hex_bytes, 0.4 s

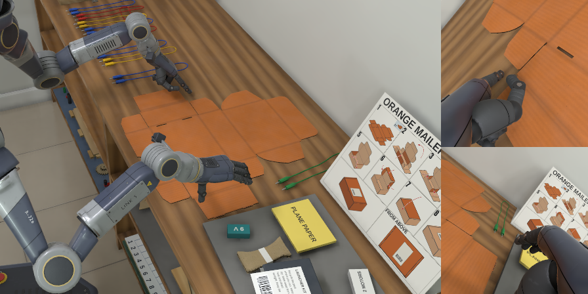R 47 1019 1032, 24 96 16, 85 -29 45, 96, tips 15 -12 123, 21 106 124, 4 106 125, -13 107 122, -28 104 102. L -148 1100 1531, -25 96 -7, -93 -26 -27, 0, tips 51 -87 77, 27 -141 100, 5 -31 74, -8 -24 78, -17 -30 93. Base. Camera 1925, 3 65 76, 100 -4 0

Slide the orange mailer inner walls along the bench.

990BCC9D46C68516C80008008008008008008008008008008008008008008008007FA7E9861800800800FFF7C98128397F97D87D68007D97D57F57E37C580D8047CC800800800
